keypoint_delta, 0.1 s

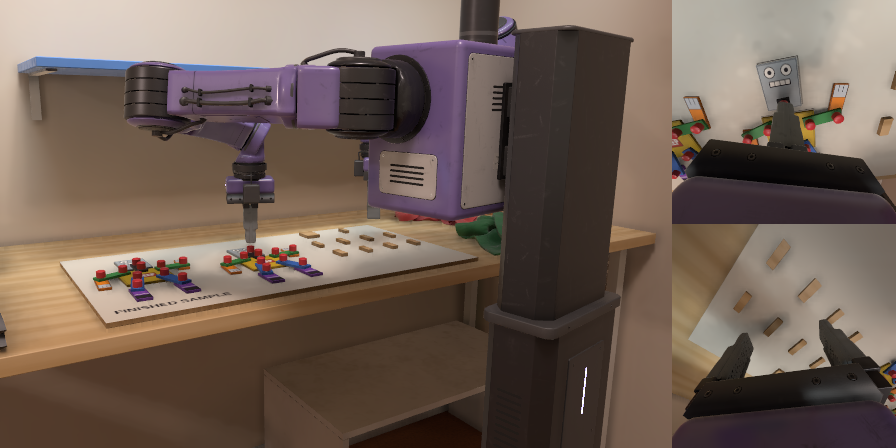R 90 235 1363, 0 100 0, -5 0 -100, 94. L -174 267 1208, -1 100 4, 98 0 22, 0. Base. Camera 321, 0 19 98, 100 -1 0

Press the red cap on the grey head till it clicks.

R500500500 L499506505502500491502500491
